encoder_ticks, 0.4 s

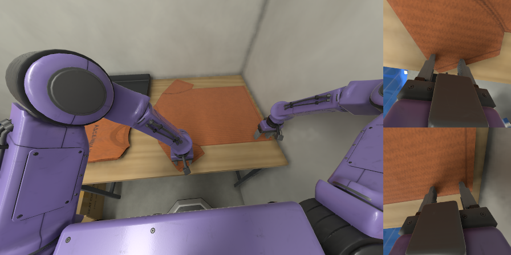R joints 134 37 -6 99 -28 -40 11, 463 -434 817, 0 0 -100, 1 -100 0, 57. L joints 135 -15 34 116 -31 -27 77, 352 16 818, 0 0 -100, 0 -100 0, 57. Torso joints 734. Base. Head -5 55. Camera 122 -7 1439, 57 -5 -82, -9 -100 0
3578,2464,1984,3171,1733,1598,2172,57,3578,1874,2435,3362,1691,1739,2928,57,734,0,0,2048,1991,2673

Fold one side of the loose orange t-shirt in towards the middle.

3563,2465,1990,3164,1732,1604,2169,57,3571,1867,2430,3358,1688,1746,2928,57,734,0,0,2048,1993,2673
